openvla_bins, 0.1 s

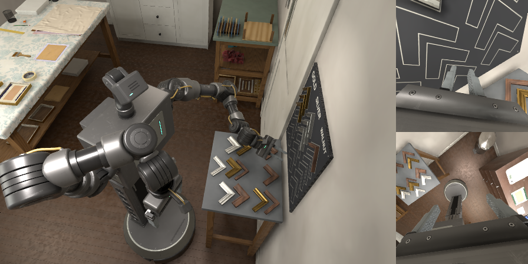R -90 217 749, 1 62 79, -49 69 -53, 110. L 424 119 1285, 88 47 5, -47 88 9, 28. Base. Camera 2198, -1 -62 -79

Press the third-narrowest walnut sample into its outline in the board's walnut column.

128 128 128 128 128 128 255 126 148 139 131 113 139 64 128 128 128
